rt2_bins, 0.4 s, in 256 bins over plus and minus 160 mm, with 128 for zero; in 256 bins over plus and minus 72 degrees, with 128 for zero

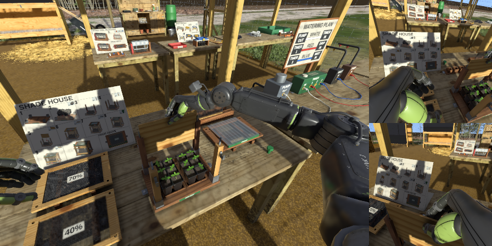R 582 -197 255, 7 62 -79, 99 8 15, 0, tips 16 38 124, 21 53 126, 5 51 125, -12 50 121, -27 48 109. L 419 166 310, 2 -69 -72, -100 -2 -1, 42, tips 15 -18 124, 21 -75 126, 3 -76 125, -13 -76 122, -28 -78 110. Base. Head -25 37. Camera 102 -37 624, 72 -33 -61, -42 -91 0

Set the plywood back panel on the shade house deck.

0 127 128 94 128 128 128 255 128 128 128 128 128 128 128 128 128 128 128 128 128 128 128 128 128 128 128 128 128 143 128 128 128 128 128 128 128 128 128 128 128 128 128 128 128 128 128 128 128 128
